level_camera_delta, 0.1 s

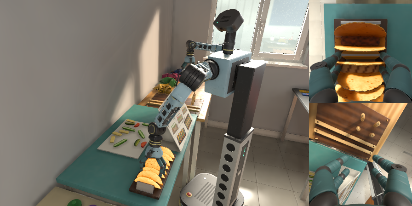R 288 481 1675, 0 100 0, 100 0 8, 53, tips 19 -35 131, 19 35 131, -19 35 131, -19 -35 131. L -5 744 800, -10 95 -29, -94 1 34, 83, tips 19 50 131, 19 -49 132, -19 -55 131, -19 53 131. Base. Camera 1629, 0 42 91, 100 -1 0

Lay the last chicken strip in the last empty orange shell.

R500500500500500500501t500500500i500500500m500500500r500500500 L500507501500500500497t500501500i500502500m500506501r500494501 B500500500
